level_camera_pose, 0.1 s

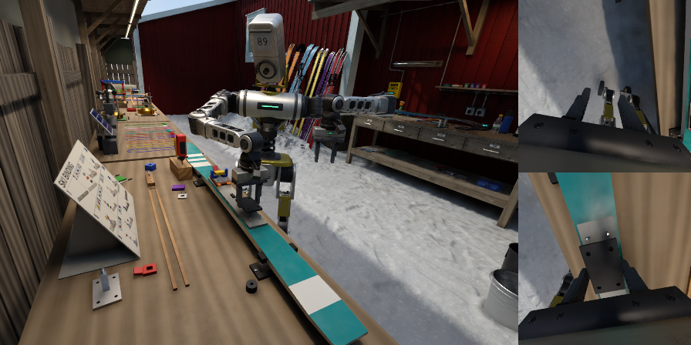R -13 401 762, 0 100 1, -88 0 -47, 57. L 268 281 914, 0 100 0, -100 0 4, 50. Base. Camera 515, 2 36 93, 100 -6 0
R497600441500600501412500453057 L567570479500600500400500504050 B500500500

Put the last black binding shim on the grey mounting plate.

R497600440500600501412500453047
